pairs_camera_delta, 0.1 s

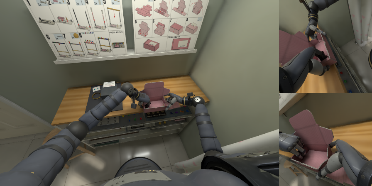R 176 70 697, -83 50 26, -23 -73 64, 96, tips 14 -15 122, 24 105 125, 6 97 125, -10 40 66, -21 39 59. L 30 101 675, -4 65 76, -98 14 -17, 8, tips 14 -37 124, 24 -58 124, 6 -60 123, -10 -43 56, -22 -42 51. Base. Head -9 49. Camera 1421, 0 -66 -75

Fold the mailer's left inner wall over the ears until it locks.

R: position x=-1 y=+3 z=-2 rotation rx=+0.5 ry=+1.6 rz=+1.9 grip=-11 thumb thumb_x=+1 thumb_y=+8 thumb_z=+3 index index_x=-1 index_y=-5 index_z=+2 middle middle_x=+0 middle_y=+1 middle_z=+0 ring ring_x=+0 ring_y=+0 ring_z=+0 little little_x=+0 little_y=+0 little_z=+0 | L: position x=+1 y=+0 z=+0 rotation rx=+0.0 ry=+0.1 rz=+0.0 grip=+1 thumb thumb_x=+0 thumb_y=+0 thumb_z=+0 index index_x=+0 index_y=-1 index_z=+0 middle middle_x=+0 middle_y=-1 middle_z=+0 ring ring_x=+0 ring_y=+0 ring_z=+1 little little_x=+1 little_y=+0 little_z=+1 | base forward=+0 left=+0 turn_left=+0.0 | head pan=+0.1 tilt=-0.1
